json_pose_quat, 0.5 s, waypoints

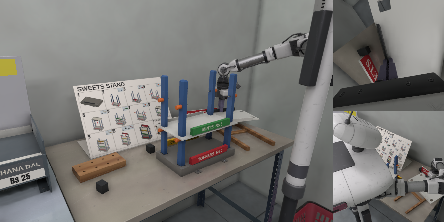R 770 105 75, 1 0 -100, -99 -11 -1, 3. Base. Camera -376 635 457, 93 -18 -31, -19 -98 1
{"arm": {"position": [0.770, 0.105, 0.075], "rotation": [0.003, -0.746, 0.666, -0.002], "gripper": 0.003}, "base": [0.000, 0.000, 0.000]}

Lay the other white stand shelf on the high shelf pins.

{"arm": {"position": [0.706, 0.123, 0.173], "rotation": [-0.001, -0.904, 0.427, 0.000], "gripper": 0.000}}
